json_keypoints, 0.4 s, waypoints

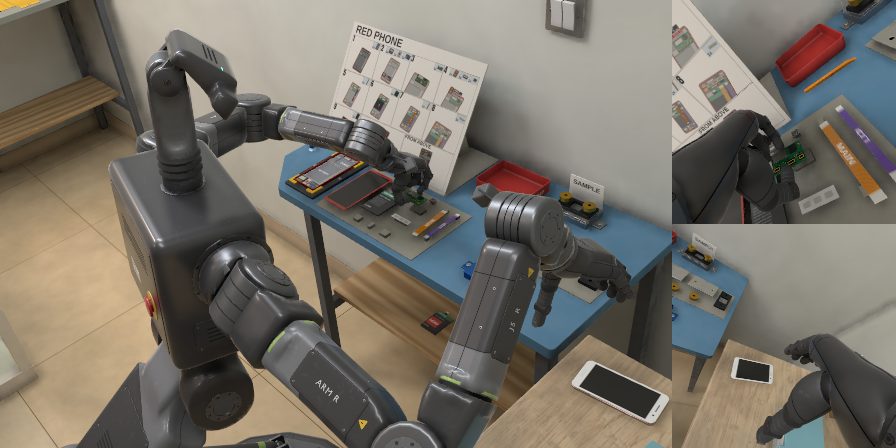R 430 -426 247, 0 0 -100, 100 0 0, 96, tips 15 -12 123, 21 106 124, 4 106 125, -13 107 122, -28 104 102. L 532 177 26, 1 0 -100, -97 -26 -1, 13, tips 17 -27 107, 18 -65 108, 6 -45 64, -10 -41 58, -21 -41 52. Base. Camera -128 -988 993, 30 74 -60, 88 -45 -12
{"right": {"points": [430.7, -426.3, 366.6, 372.3, -426.0, 246.7, 488.3, -426.0, 246.4], "thumb": [14.9, -12.0, 123.1], "index": [21.1, 105.6, 124.2], "middle": [3.9, 106.3, 125.3], "ring": [-12.5, 106.7, 121.6], "little": [-28.2, 104.3, 102.2]}, "left": {"points": [531.5, 176.7, 146.2, 516.2, 172.7, 26.1, 548.1, 181.3, 26.3], "thumb": [17.3, -27.0, 106.8], "index": [17.9, -65.5, 107.9], "middle": [6.5, -44.7, 63.9], "ring": [-9.9, -41.1, 57.7], "little": [-21.3, -40.9, 52.5]}, "base": [0.0, 0.0, 0.000]}

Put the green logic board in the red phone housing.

{"right": {"points": [430.1, -425.6, 367.0, 371.9, -425.5, 247.1, 487.9, -425.5, 247.0]}, "left": {"points": [518.8, 247.0, 153.0, 509.8, 244.6, 32.9, 529.1, 249.8, 33.0], "thumb": [16.7, -29.8, 104.9], "index": [18.6, -61.0, 106.6], "middle": [6.5, -44.8, 63.9], "ring": [-10.4, -41.5, 57.3], "little": [-20.6, -40.0, 53.2]}, "base": [0.4, -0.3, -0.001]}
